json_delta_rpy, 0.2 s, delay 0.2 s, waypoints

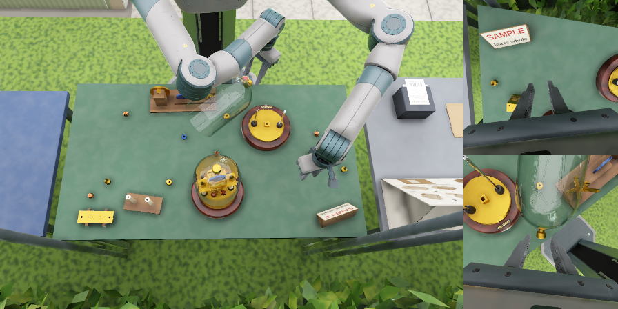R 296 128 85, 13 -17 -98, -80 -60 0, 50. L 720 246 128, 0 0 -100, 16 -99 0, 33. Base. Camera 987 -85 1189, -33 8 -94, 14 99 3

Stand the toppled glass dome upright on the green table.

{"right": {"position": {"x": 9.1, "y": -12.7, "z": -28.6}, "rotation": {"roll": 0.0, "pitch": 0.1, "yaw": 0.0}}, "left": {"position": {"x": 0.3, "y": 0.1, "z": 0.0}, "rotation": {"roll": 0.1, "pitch": 0.1, "yaw": -0.4}}, "base": {"forward": -0.7, "left": -0.5, "turn_left": 0.0}}
